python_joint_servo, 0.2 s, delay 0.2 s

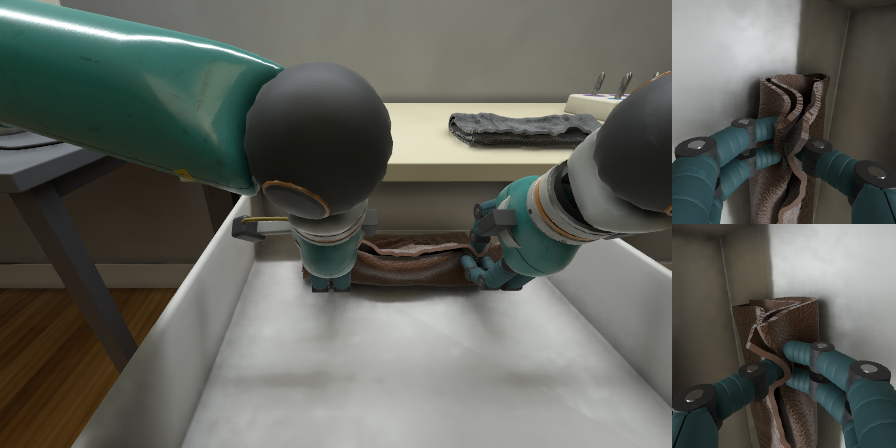R joints 65 62 -67 131 15 -81 -92, 482 -179 711, 64 0 -77, -77 -1 -64, 0, tips 0 -7 141, 12 8 144, -12 7 144. L joints 92 34 -89 115 -156 91 109, 482 5 710, 64 -1 -76, 76 1 64, 1, tips 0 10 142, 12 -9 143, -12 -8 143. Torso joints 379. Base. Head 0 30. Camera 185 0 927, 87 0 -50, 0 -100 0
right.servo_j([1.138, 1.090, -1.175, 2.283, 0.268, -1.412, -1.599])
right.gripper.move(0.000)
right.move_thumb(0.000, -0.007, 0.141)
right.move_index(0.012, 0.008, 0.144)
right.move_middle(-0.012, 0.007, 0.144)
left.servo_j([1.599, 0.592, -1.545, 2.015, -2.724, 1.591, 1.895])
left.gripper.move(0.001)
left.move_thumb(0.000, 0.010, 0.142)
left.move_index(0.012, -0.009, 0.143)
left.move_middle(-0.012, -0.008, 0.143)
torso.move(0.379)
base.move(0.000, 0.000, 0.000)
head.move(0.000, 0.522)

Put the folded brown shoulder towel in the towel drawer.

right.servo_j([1.102, 1.084, -1.196, 2.311, 0.237, -1.433, -1.580])
right.move_thumb(0.000, 0.024, 0.118)
right.move_index(0.012, -0.019, 0.128)
right.move_middle(-0.012, -0.019, 0.128)
left.servo_j([1.565, 0.573, -1.560, 2.036, -2.741, 1.617, 1.919])
left.gripper.move(0.000)
left.move_thumb(0.000, -0.024, 0.118)
left.move_index(0.012, 0.018, 0.128)
left.move_middle(-0.012, 0.017, 0.129)
head.move(0.002, 0.521)
